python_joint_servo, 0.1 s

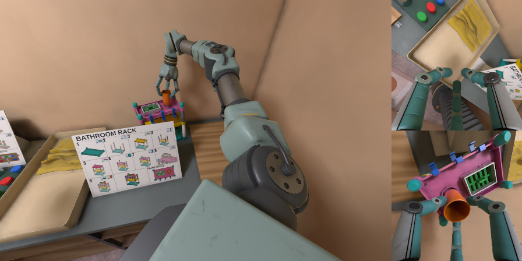R joints 110 54 -115 45 -94 103 128, 578 -534 312, 16 21 -97, 97 13 19, 44, tips 0 -31 146, 26 15 146, -26 14 147. L joints 93 24 -81 48 -108 89 -64, 722 171 312, 28 -37 -89, 44 -77 46, 21, tips 0 19 146, 16 -9 147, -16 -9 147. Torso joints 483. Base. Head -56 43. Camera 75 -70 674, 41 -60 -69, -83 -56 0
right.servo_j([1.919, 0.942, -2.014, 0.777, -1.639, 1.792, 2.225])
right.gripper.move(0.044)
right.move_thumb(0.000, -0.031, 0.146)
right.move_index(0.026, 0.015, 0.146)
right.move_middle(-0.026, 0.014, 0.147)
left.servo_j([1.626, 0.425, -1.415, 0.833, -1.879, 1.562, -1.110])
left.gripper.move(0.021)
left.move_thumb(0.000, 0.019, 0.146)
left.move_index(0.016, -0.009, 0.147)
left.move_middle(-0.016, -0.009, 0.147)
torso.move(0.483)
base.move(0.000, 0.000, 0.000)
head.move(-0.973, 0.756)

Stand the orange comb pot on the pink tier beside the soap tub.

right.servo_j([1.925, 0.952, -2.014, 0.801, -1.643, 1.787, 2.241])
right.gripper.move(0.029)
right.move_thumb(0.000, -0.024, 0.145)
right.move_index(0.017, 0.010, 0.144)
right.move_middle(-0.016, 0.009, 0.144)
left.gripper.move(0.022)
